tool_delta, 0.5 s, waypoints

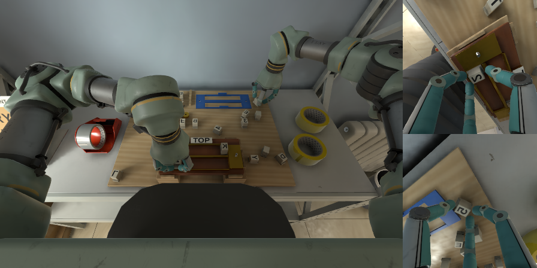R 256 482 522, 0 100 0, 47 0 -88, 29, tips 0 -40 147, 12 7 147, -12 7 147. L -71 421 197, 1 100 1, 0 -1 100, 32, tips 0 41 146, 13 -8 147, -13 -8 147. Base. Head 0 54. Camera 1415, 0 81 58, 100 0 0

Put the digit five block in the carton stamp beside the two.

R500500500500500500489t500508500i496498500m504498500 L500500500500500500497t500498500i498501500m500500499 B500500500
